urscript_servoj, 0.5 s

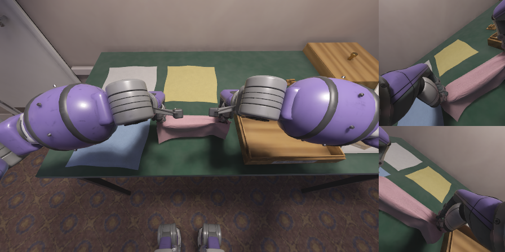R joints 84 49 -75 133 -148 89 -103, 438 -112 902, -1 0 -100, 100 3 -1, 0, tips 16 40 124, 22 51 126, 3 46 125, -12 47 121. L joints 78 42 -69 133 28 -98 78, 432 90 902, 0 0 -100, -100 -3 0, 0, tips 15 -40 123, 22 -46 124, 2 -47 125, -12 -47 122. Torso joints 427. Base. Head 0 58. Camera 157 0 1295, 53 0 -85, 0 -100 0
servoj([1.4636, 0.8492, -1.3109, 2.3273, -2.5827, 1.5538, -1.7933]) # right
rq_move(255) # right
set_thumb([0.016, 0.040, 0.124]) # right
set_index([0.022, 0.051, 0.126]) # right
set_middle([0.003, 0.046, 0.125]) # right
set_ring([-0.012, 0.047, 0.121]) # right
servoj([1.3531, 0.7316, -1.2099, 2.3277, 0.4803, -1.7033, 1.3532]) # left
rq_move(255) # left
set_thumb([0.015, -0.040, 0.123]) # left
set_index([0.022, -0.046, 0.124]) # left
set_middle([0.002, -0.047, 0.125]) # left
set_ring([-0.012, -0.047, 0.122]) # left
set_torso([0.427])
set_base([0.000, 0.000, 0.0000])
set_head([-0.0009, 1.0130])

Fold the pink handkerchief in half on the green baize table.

servoj([1.4296, 0.8007, -1.3425, 2.1290, -2.6407, 1.4052, -1.8521]) # right
rq_move(254) # right
set_thumb([0.019, 0.067, 0.112]) # right
set_index([0.019, 0.031, 0.117]) # right
set_middle([0.005, 0.038, 0.120]) # right
servoj([1.3351, 0.7093, -1.2475, 2.1336, 0.4298, -1.5312, 1.2991]) # left
set_thumb([0.018, -0.063, 0.112]) # left
set_index([0.018, -0.031, 0.117]) # left
set_middle([0.005, -0.039, 0.121]) # left
set_base([0.000, 0.000, -0.0001])
